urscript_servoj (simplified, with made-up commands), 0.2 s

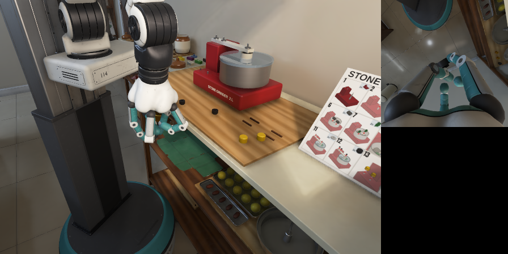R joints 25 21 118 0 51 0, 439 -172 1028, -15 8 -99, 90 -41 -17, 32, tips 0 18 123, 19 -5 151, 16 22 108, -16 22 108, -19 -4 151. Torso joints 769. Base. Camera 755 -560 1347, -41 75 -53, 88 48 0
servoj([0.4298, 0.3601, 2.0548, 0.0063, 0.8980, -0.0069])
rq_move(204)
set_thumb([0.000, 0.018, 0.123])
set_index([0.019, -0.005, 0.151])
set_middle([0.016, 0.022, 0.108])
set_ring([-0.016, 0.022, 0.108])
set_little([-0.019, -0.004, 0.151])
set_torso([0.769])
set_base([0.000, 0.000, 0.0000])

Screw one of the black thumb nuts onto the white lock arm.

servoj([0.4298, 0.3686, 2.0556, 0.0065, 0.8887, -0.0070])
rq_move(205)
set_thumb([0.000, 0.017, 0.123])
set_index([0.010, -0.004, 0.147])
set_little([-0.009, -0.003, 0.147])
set_torso([0.794])
set_base([0.000, 0.000, -0.0005])
